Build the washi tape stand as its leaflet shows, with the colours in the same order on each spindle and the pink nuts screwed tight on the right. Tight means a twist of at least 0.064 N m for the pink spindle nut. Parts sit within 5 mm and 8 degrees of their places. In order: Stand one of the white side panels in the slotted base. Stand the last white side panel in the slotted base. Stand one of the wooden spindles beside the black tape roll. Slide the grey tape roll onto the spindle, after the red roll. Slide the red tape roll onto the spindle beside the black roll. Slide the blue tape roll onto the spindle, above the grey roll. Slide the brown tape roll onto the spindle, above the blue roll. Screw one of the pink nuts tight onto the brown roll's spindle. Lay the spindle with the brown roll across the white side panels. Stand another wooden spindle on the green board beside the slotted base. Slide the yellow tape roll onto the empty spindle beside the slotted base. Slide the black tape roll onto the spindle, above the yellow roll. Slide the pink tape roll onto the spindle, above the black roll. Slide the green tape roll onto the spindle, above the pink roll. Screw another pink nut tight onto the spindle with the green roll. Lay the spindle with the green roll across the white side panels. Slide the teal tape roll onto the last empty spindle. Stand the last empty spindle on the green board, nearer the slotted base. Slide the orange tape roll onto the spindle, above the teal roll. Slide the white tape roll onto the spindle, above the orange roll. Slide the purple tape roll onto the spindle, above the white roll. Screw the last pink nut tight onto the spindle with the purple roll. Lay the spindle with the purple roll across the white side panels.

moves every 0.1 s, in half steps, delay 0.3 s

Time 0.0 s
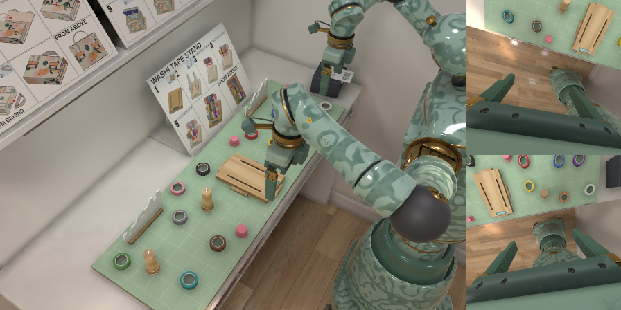C547 R572688493500600500550500587110e621639547 L529684401499600500550500587110e576641347

hold
B501503500
B505512499
R498500498 L498500498 B510523498
B514534497
B518543497
B521550496
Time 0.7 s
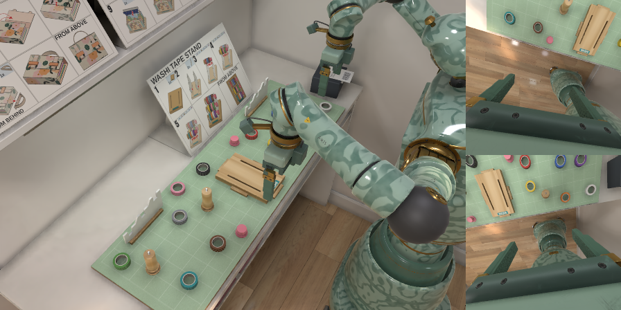C547 R568688490500600500550500586110e616639544 L525684398498600500550501586110e571641344

B523555496
B525558496
B525558496
B524556496
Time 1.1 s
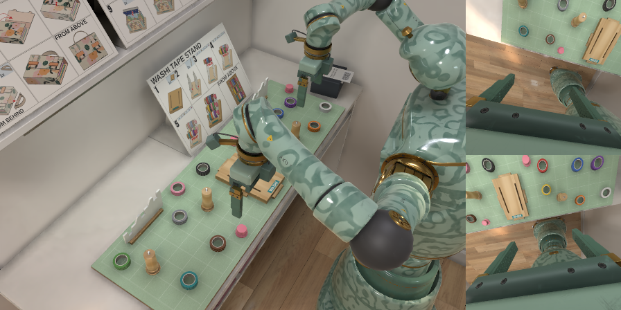C547 R550688477500600500551500586110e599639530 L505684386498600500551500586110e552641331

R504498501 B521551496
B518543496
B514534497
B510523498
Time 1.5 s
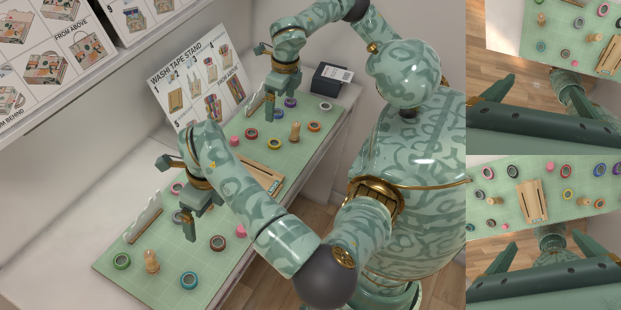C547 R529688463501600500552499585110e579639515 L483685372499600501552500585110e529641316

B505512499
hold
hold
hold
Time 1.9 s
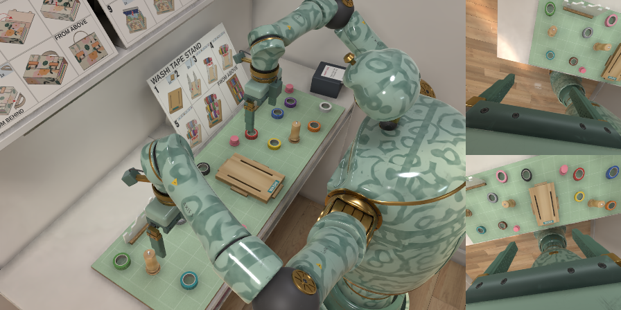C547 R519688456501600501553499585110e570639509 L473685366499600501553500585110e519641310

hold
hold
hold
hold
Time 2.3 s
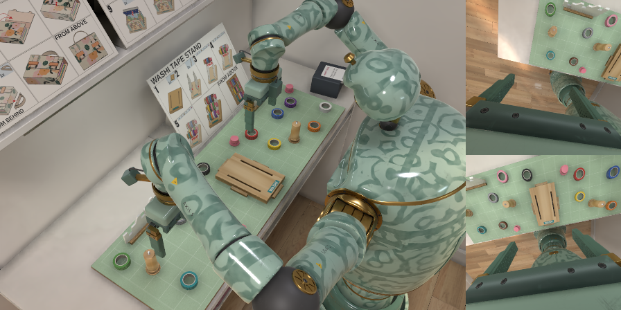C547 R520688456500600500553499585110e570639509 L473684366499600501553500585110e519641310

hold
L500500500502500500500
L498500502506502503500e503504494
L495500503507502505500e505506493
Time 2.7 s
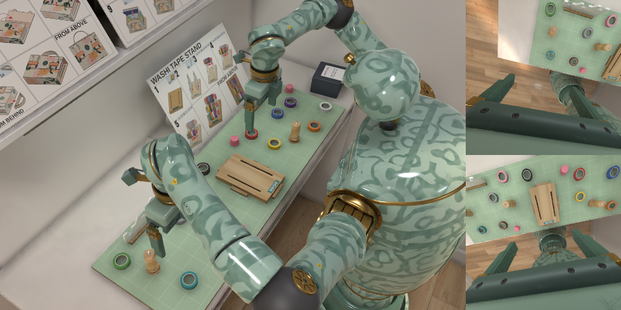C547 R520688457500600500553500585110e570639509 L474684366499600500553500585110e519641310

L493500505511504508500e508508489
L488500508515506509500e509512485
L486498510516506511500e509516483
L484498511520506516500e511520482
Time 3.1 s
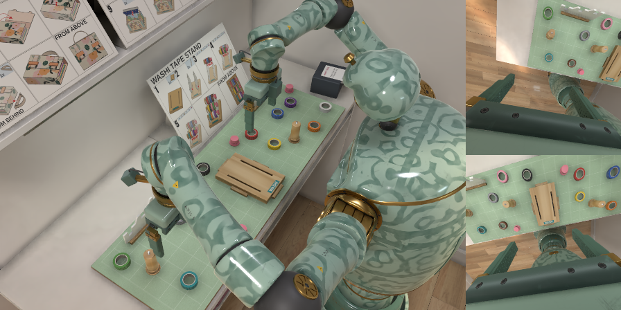C547 R520688457500600500553500585110e570639509 L472685367495600506554497584110e520642308

L479494517521510518500e512522480
L476492520523512522500e510526479
L472488523526514527500e512530476
L469482527527518531500e510534475
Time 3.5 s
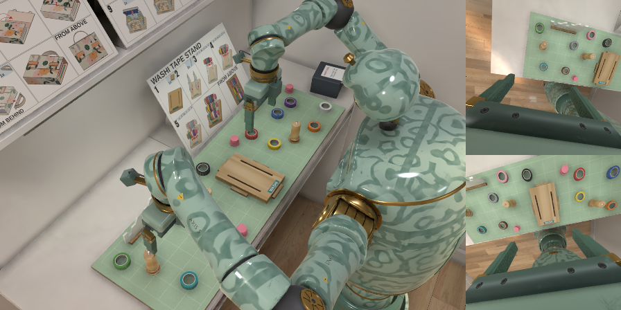C547 R520688457500600500553500585110e570639509 L468684370485597521560492580110e522646305

L468476531528520535500e508538477
L465470537530520540500e506542479
L466460541531524546500e503544482
L468448545529526552500e501546484
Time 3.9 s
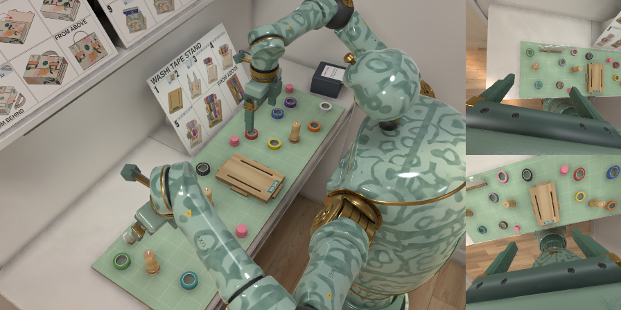C547 R520688457500600500553500585110e570639509 L461681375468585542572492569110e525653300

L473436550528526558500e496546487
L480424553529528566500e492548490
L488412557528528574500e485550495
L496404558525526579500e480544500
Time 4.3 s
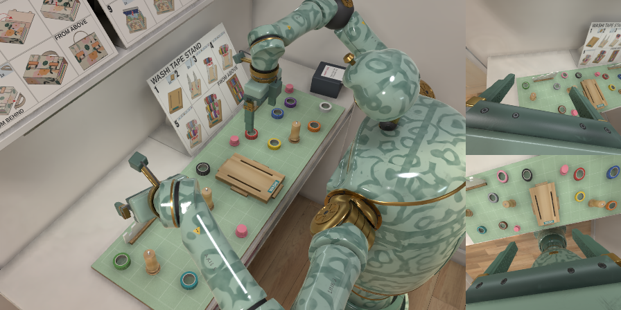C547 R520688457500600500553500585110e570639509 L454670385451558565583510554110e524663297

L502410559522522585500e472540509
L503428555513518586500e470534511
L504456549505512578500e467526516
L500486547498508569500
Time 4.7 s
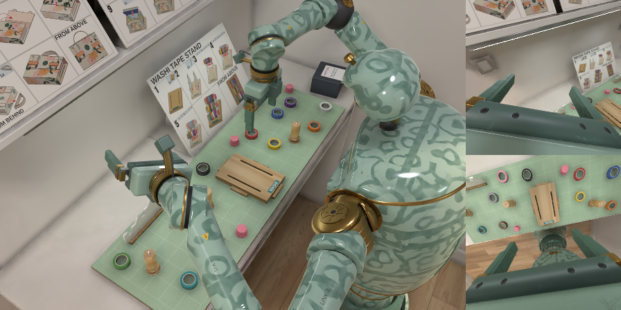C547 R520688457500600500553500585110e570639509 L452651397444513582575550543110e519673297

L500512547493508562500
L502532549488506557500
L507544550486508554500
L519550552484512554500
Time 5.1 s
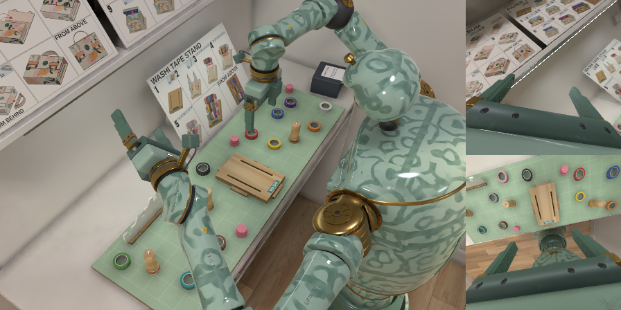C547 R520688457500600500553500585110e570639509 L452647408452486587541583536110e512678301

L531554554484516554500
L547552555484520556500
L566548554485526560500
L581542549487532563500
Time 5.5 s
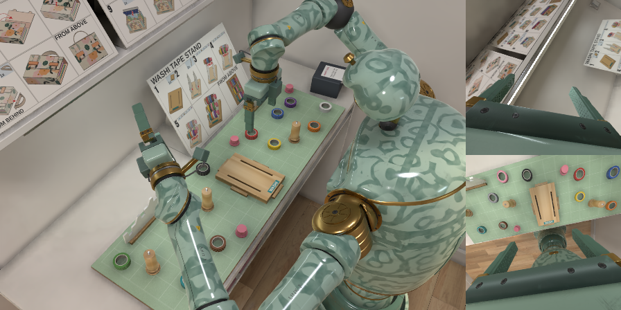C547 R520688457500600500553499585110e570639509 L455657420467480592506597524110e505683306

L594540543487538565500
L602542534486544567500
L603546524486546569500
L599552513484548568500
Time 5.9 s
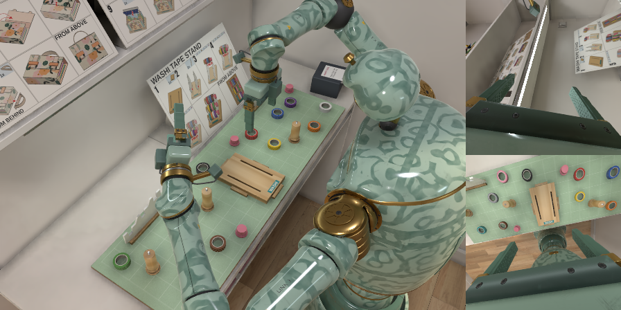C547 R520688457500600500553499585110e570639509 L472667431498482598464592516110e500685311

L591560502482548568500
L579570489478548565500
L562578480475546563500e481482525
L541582473471542560500e484476522
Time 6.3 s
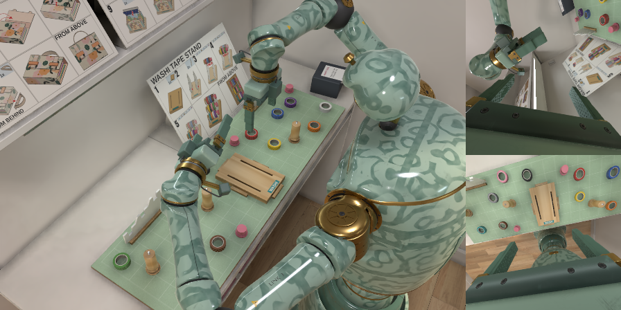C547 R520688457500600500553499585110e570639509 L493679435537504593429566525110e496685316

L522582465468540557500e484476524
L505580460466536555500e484480524
L489572457467530551500e489478518
L475562455465526549500e491472517
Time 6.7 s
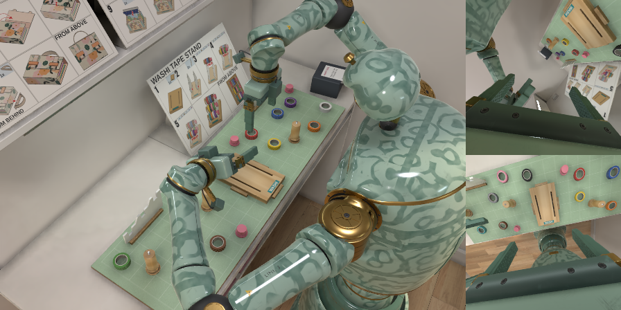C547 R520688457500600500553500585110e570639509 L503697430554543573416537540110e492681320

L468552454465522547500
L459544454466518543500
L455534456467514539500
L453524457467510535500
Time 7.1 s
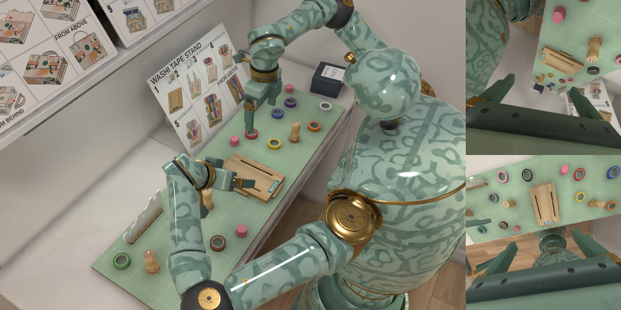C547 R520688456500600500553500585110e570639509 L499712420544577547415518550110e490676324

L454516460470506533500
L458508464474504530500
L459502468477504526500
L462498471480502523500
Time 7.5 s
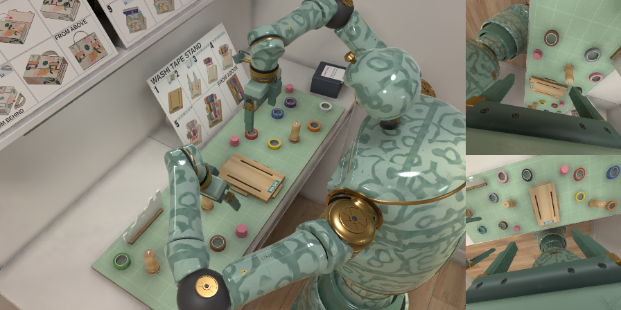C547 R520688457500600500553500585110e570639509 L489719410525594523416509554110e489672327

L470496474482500519500
L475494479485500518500
L478494484489500514500
L484496487492498511500
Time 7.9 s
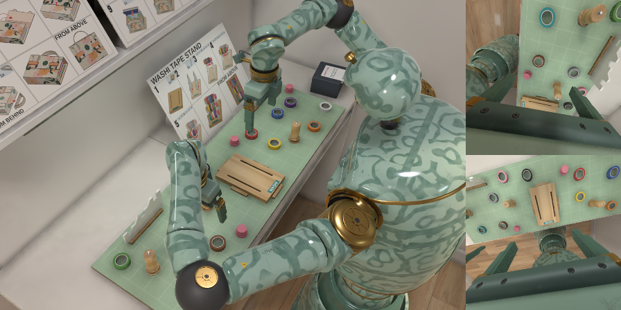C547 R520688457500600500553500585110e570639509 L481719404509599507416503554110e489668329

L489496492495498507500
L496496497497500504500
hold
hold
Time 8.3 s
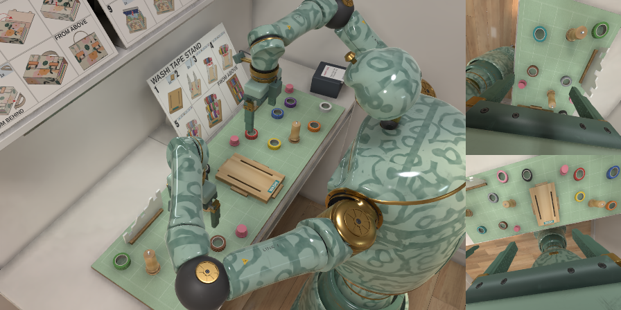C547 R520688457500600500553500585110e570639509 L477718401500600501416500554110e489666329

R502508521500510500460 L484504507500500500460
R503520543500520500460 L465510516500500500460
R503528565500528500460 L453516526500500500460
R505532576500534500460 L446518529500500500460
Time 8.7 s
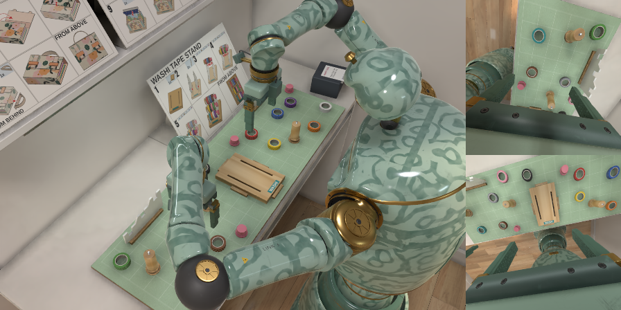C547 R520688458500600500555499583099e571639510 L476718401500600500416500554105e488666330

R506534580500538500468 L442520530500500500461
R504536580500538500500 L438522532
R504538580500536500500 L435524533
R504536580500536500500 L433526535
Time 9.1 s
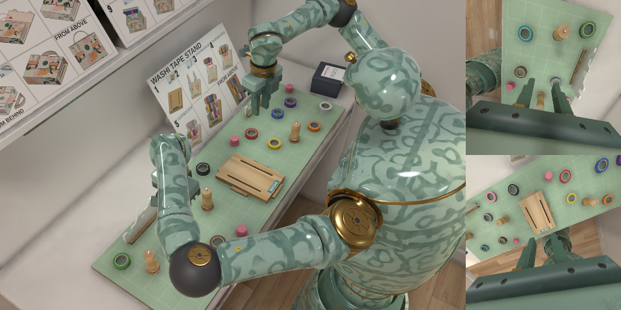C547 R521695474500600500574500567027e577644520 L464722407501600500416501554026e485667338

R506536580500538500500 L435526533
R506536580502538500500 L440528532
R504536580502536500500 L444528529
R504536582502536500500 L451528524
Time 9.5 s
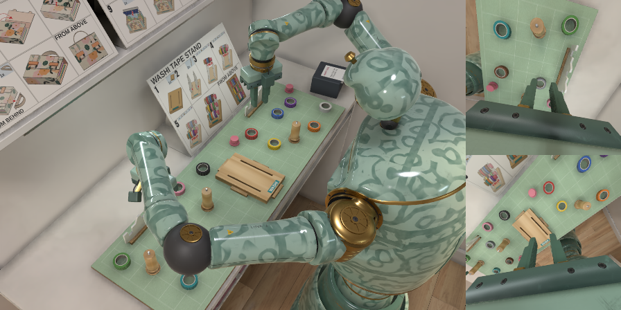C547 R521704492500600499590500544027e584651529 L449728414501600500416501554026e481669350

R504538582500538500500 L462528518500498502500
R506538580500538500500 L473524514
R506536580502536500500 L486514508
R506538580502536500500
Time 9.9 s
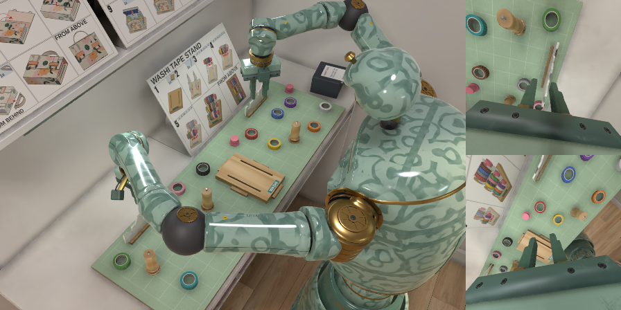C547 R522712510500600500599500517027e590657535 L439735419501600499415501553026e479673361

R505538578500538500500
R504540580500538500500
R504540580502536500500
R504540580502536500500
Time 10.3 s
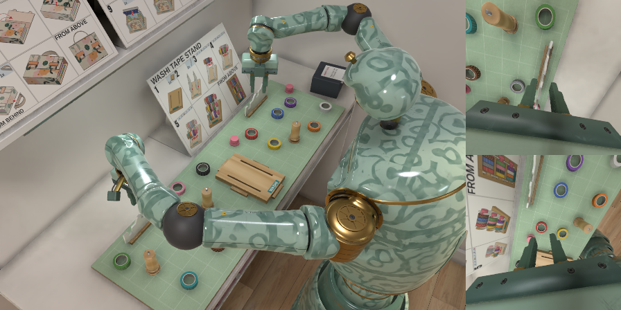C547 R523721527500600500599500488027e594662538 L437737420500600499415501553026e479674363

R505542578502536500500
R505544576502534500500
R503540562502528500500
R503534541500520502500
